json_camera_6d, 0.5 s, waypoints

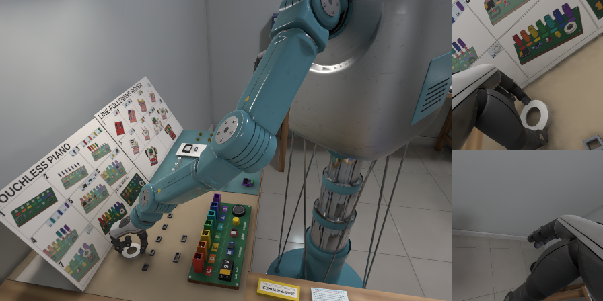R 174 -340 1323, 2 85 53, -62 -40 67, 96, tips 15 -12 123, 21 106 124, 4 106 125. L -262 273 807, 2 85 53, 100 -2 -2, 28, tips 15 -17 124, 15 -77 125, 6 -44 65. Base. Camera 668, -2 -85 -53
{"right": {"position": [0.174, -0.340, 1.323], "rotation": [-0.784, 0.342, -0.519, -0.621, -0.403, 0.672], "gripper": 0.096, "thumb": [0.015, -0.012, 0.123], "index": [0.021, 0.106, 0.124], "middle": [0.004, 0.106, 0.125]}, "left": {"position": [-0.262, 0.273, 0.807], "rotation": [0.005, -0.529, 0.849, 1.000, -0.015, -0.015], "gripper": 0.028, "thumb": [0.015, -0.017, 0.124], "index": [0.015, -0.077, 0.125], "middle": [0.006, -0.044, 0.065]}, "base": [0.000, 0.000, 0.000]}

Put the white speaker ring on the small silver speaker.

{"right": {"position": [0.174, -0.341, 1.323], "rotation": [-0.784, 0.341, -0.519, -0.621, -0.404, 0.672], "gripper": 0.096, "thumb": [0.015, -0.012, 0.123], "index": [0.021, 0.106, 0.124], "middle": [0.004, 0.106, 0.125]}, "left": {"position": [-0.215, 0.223, 0.803], "rotation": [-0.116, -0.524, 0.844, 0.993, -0.079, 0.088], "gripper": 0.013, "thumb": [0.016, -0.026, 0.123], "index": [0.016, -0.067, 0.124], "middle": [0.006, -0.045, 0.063]}, "base": [0.000, 0.000, 0.000]}
